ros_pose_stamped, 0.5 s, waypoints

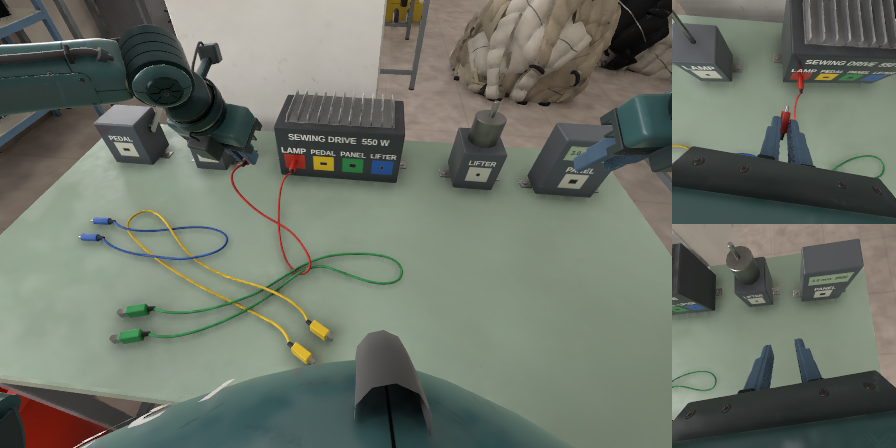R 498 -295 1009, 50 7 -86, 15 -99 0, 30. L 531 212 951, 48 -12 -87, -22 -97 1, 11. Base. Head 7 48. Camera 107 10 1275, 66 8 -74, 12 -99 0
right_pose: {position: {x: 0.4979, y: -0.2955, z: 1.0094}, orientation: {x: -0.962, y: -0.071, z: -0.263, w: 0.017}}
right_gripper: {position: 0.0305}
left_pose: {position: {x: 0.5309, y: 0.2120, z: 0.9506}, orientation: {x: 0.960, y: -0.108, z: 0.255, w: 0.035}}
left_gripper: {position: 0.0111}
base: {forward: 0.0000, left: 0.0000, turn_left: 0.000}
head: {pan: 0.122, tilt: 0.839}

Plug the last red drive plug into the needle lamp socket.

right_pose: {position: {x: 0.4980, y: -0.2954, z: 1.0094}, orientation: {x: -0.962, y: -0.071, z: -0.263, w: 0.017}}
left_pose: {position: {x: 0.5694, y: 0.3520, z: 0.9500}, orientation: {x: 0.966, y: 0.005, z: 0.257, w: 0.003}}
left_gripper: {position: 0.0000}
